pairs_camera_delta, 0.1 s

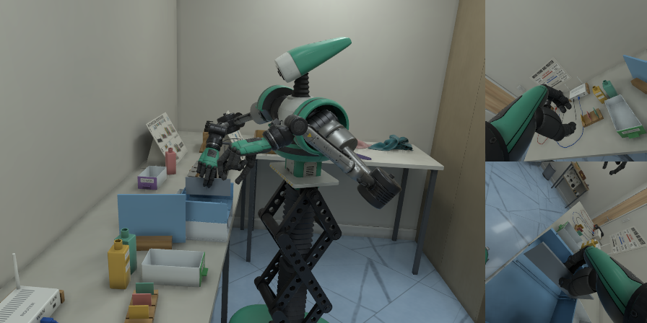R -138 86 1531, -27 93 25, 1 26 -97, 1, tips 15 39 124, 24 56 125, 6 54 125, -10 42 60, -21 41 54. L -30 42 1056, -38 90 20, 91 32 27, 26, tips 15 -26 125, 23 -67 125, 7 -67 125, -10 -41 66, -22 -39 59. Base. Camera 719, 4 -96 -29

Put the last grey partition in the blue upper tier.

R: position x=+0 y=+5 z=+1 grip=-1 thumb thumb_x=-1 thumb_y=+4 thumb_z=-1 index index_x=+0 index_y=-2 index_z=-1 middle middle_x=+0 middle_y=-2 middle_z=-1 ring ring_x=+0 ring_y=+0 ring_z=+0 little little_x=+0 little_y=+0 little_z=-1 | L: position x=+0 y=+0 z=+0 grip=+1 thumb thumb_x=+0 thumb_y=+0 thumb_z=+0 index index_x=+0 index_y=+1 index_z=+0 middle middle_x=+0 middle_y=+0 middle_z=+0 ring ring_x=+0 ring_y=+0 ring_z=+0 little little_x=+0 little_y=+0 little_z=+0 | base forward=+0 left=+0 turn_left=+0.0
